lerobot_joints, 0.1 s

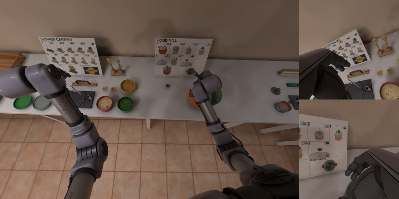R joints 4 23 108 -7 -80 75, 503 -455 235, 31 10 -94, 44 -90 5, 44, tips 15 17 125, 23 76 126, 5 76 126, -11 40 66, -27 38 59. L joints 42 -6 102 -7 -106 -1, 601 236 412, 0 0 -100, -100 0 0, 96, tips 15 12 123, 26 -105 124, 5 -106 125, -16 -106 122, -40 -102 103. Torso joints 731. Base. Camera 215 -21 880, 38 -14 -92, -35 -94 0
{"right_j1.pos": 3.6, "right_j2.pos": 23.2, "right_j3.pos": 107.8, "right_j4.pos": -7.3, "right_j5.pos": -80.0, "right_j6.pos": 74.6, "right_grip.pos": 46, "right_thumb_x.pos": 14.8, "right_thumb_y.pos": 17.3, "right_thumb_z.pos": 124.7, "right_index_x.pos": 23.1, "right_index_y.pos": 76.3, "right_index_z.pos": 125.6, "right_middle_x.pos": 5.0, "right_middle_y.pos": 76.3, "right_middle_z.pos": 125.7, "right_ring_x.pos": -11.3, "right_ring_y.pos": 40.0, "right_ring_z.pos": 65.7, "right_little_x.pos": -27.1, "right_little_y.pos": 37.8, "right_little_z.pos": 59.1, "left_j1.pos": 41.7, "left_j2.pos": -6.5, "left_j3.pos": 101.8, "left_j4.pos": -6.8, "left_j5.pos": -106.4, "left_j6.pos": -1.4, "left_grip.pos": 100, "left_thumb_x.pos": 15.0, "left_thumb_y.pos": 12.0, "left_thumb_z.pos": 123.1, "left_index_x.pos": 25.9, "left_index_y.pos": -105.4, "left_index_z.pos": 124.4, "left_middle_x.pos": 5.0, "left_middle_y.pos": -106.2, "left_middle_z.pos": 125.3, "left_ring_x.pos": -16.1, "left_ring_y.pos": -106.4, "left_ring_z.pos": 121.7, "left_little_x.pos": -39.7, "left_little_y.pos": -102.0, "left_little_z.pos": 103.2, "t1.pos": 730.6, "forward.pos": 0.0, "left.pos": 0.0, "turn_left.pos": 0.0}

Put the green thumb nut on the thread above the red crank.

{"right_j1.pos": 8.1, "right_j2.pos": 18.2, "right_j3.pos": 102.5, "right_j4.pos": -8.0, "right_j5.pos": -76.4, "right_j6.pos": 62.4, "right_grip.pos": 46, "right_thumb_x.pos": 14.7, "right_thumb_y.pos": 17.4, "right_thumb_z.pos": 124.7, "right_index_x.pos": 23.2, "right_index_y.pos": 75.5, "right_index_z.pos": 125.6, "right_middle_x.pos": 5.0, "right_middle_y.pos": 76.4, "right_middle_z.pos": 125.7, "right_ring_x.pos": -11.5, "right_ring_y.pos": 40.5, "right_ring_z.pos": 65.1, "right_little_x.pos": -27.4, "right_little_y.pos": 37.9, "right_little_z.pos": 58.9, "left_j1.pos": 41.7, "left_j2.pos": -6.4, "left_j3.pos": 101.8, "left_j4.pos": -6.6, "left_j5.pos": -106.5, "left_j6.pos": -1.4, "left_grip.pos": 100, "left_thumb_x.pos": 15.0, "left_thumb_y.pos": 11.9, "left_thumb_z.pos": 123.1, "left_index_x.pos": 25.9, "left_index_y.pos": -105.4, "left_index_z.pos": 124.4, "left_middle_x.pos": 5.0, "left_middle_y.pos": -106.2, "left_middle_z.pos": 125.3, "left_ring_x.pos": -16.1, "left_ring_y.pos": -106.4, "left_ring_z.pos": 121.7, "left_little_x.pos": -39.7, "left_little_y.pos": -102.0, "left_little_z.pos": 103.2, "t1.pos": 730.7, "forward.pos": 0.0, "left.pos": 0.0, "turn_left.pos": 0.0}
